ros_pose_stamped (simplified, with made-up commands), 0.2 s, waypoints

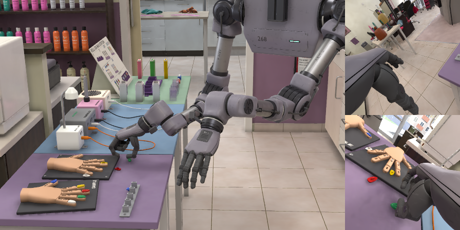R 439 -446 16, 16 -16 -97, 51 -83 22, 12, tips 15 27 109, 22 65 110, 5 43 74, -11 40 66, -27 37 59. L 675 18 139, 14 -4 -99, -99 -11 -14, 96, tips 15 12 123, 26 -105 124, 5 -106 125, -16 -106 122, -40 -102 103. Base. Camera 1788 748 739, -78 -55 -30, -57 82 -2
right_pose: {position: {x: 0.4393, y: -0.4464, z: 0.0160}, orientation: {x: 0.955, y: 0.275, z: 0.056, w: 0.098}}
right_gripper: {position: 0.0122}
right_thumb: {thumb_x: 0.0153, thumb_y: 0.0268, thumb_z: 0.1091}
right_index: {index_x: 0.0225, index_y: 0.0646, index_z: 0.1098}
right_middle: {middle_x: 0.0050, middle_y: 0.0434, middle_z: 0.0745}
right_ring: {ring_x: -0.0113, ring_y: 0.0400, ring_z: 0.0659}
right_little: {little_x: -0.0270, little_y: 0.0374, little_z: 0.0594}
left_pose: {position: {x: 0.6751, y: 0.0177, z: 0.1387}, orientation: {x: -0.741, y: 0.668, z: -0.065, w: 0.033}}
left_gripper: {position: 0.0960}
left_thumb: {thumb_x: 0.0150, thumb_y: 0.0120, thumb_z: 0.1231}
left_index: {index_x: 0.0259, index_y: -0.1055, index_z: 0.1244}
left_middle: {middle_x: 0.0050, middle_y: -0.1062, middle_z: 0.1253}
left_ring: {ring_x: -0.0161, ring_y: -0.1063, ring_z: 0.1217}
left_little: {little_x: -0.0397, little_y: -0.1020, little_z: 0.1032}
base: {forward: 0.0000, left: 0.0000, turn_left: 0.000}

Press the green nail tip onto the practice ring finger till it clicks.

right_pose: {position: {x: 0.4295, y: -0.4384, z: 0.0217}, orientation: {x: 0.959, y: 0.277, z: 0.028, w: 0.047}}
right_gripper: {position: 0.0112}
right_thumb: {thumb_x: 0.0150, thumb_y: 0.0281, thumb_z: 0.1089}
right_index: {index_x: 0.0220, index_y: 0.0642, index_z: 0.1097}
right_middle: {middle_x: 0.0050, middle_y: 0.0434, middle_z: 0.0746}
right_ring: {ring_x: -0.0114, ring_y: 0.0400, ring_z: 0.0660}
right_little: {little_x: -0.0270, little_y: 0.0374, little_z: 0.0600}
left_pose: {position: {x: 0.6752, y: 0.0176, z: 0.1388}, orientation: {x: -0.741, y: 0.668, z: -0.065, w: 0.033}}
left_index: {index_x: 0.0259, index_y: -0.1054, index_z: 0.1244}
base: {forward: -0.0001, left: 0.0000, turn_left: 0.000}
